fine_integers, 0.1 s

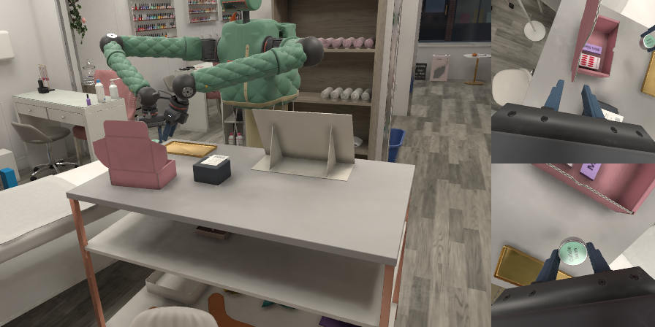R 742 -110 116, -1 0 -100, 80 -60 0, 51. L 938 168 237, 8 -44 -89, -97 -24 3, 35. Base. Camera 2005 1186 671, -79 -50 -36, -52 85 -4
74165,-11003,11645,-28131,-13982,131,5060,93791,16754,23683,22064,-17070,4958,3517,0,0,0

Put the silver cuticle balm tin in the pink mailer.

79674,-10506,11468,-26966,-16162,39,4880,93794,16805,23673,22059,-17070,4958,3518,2,-3,-5
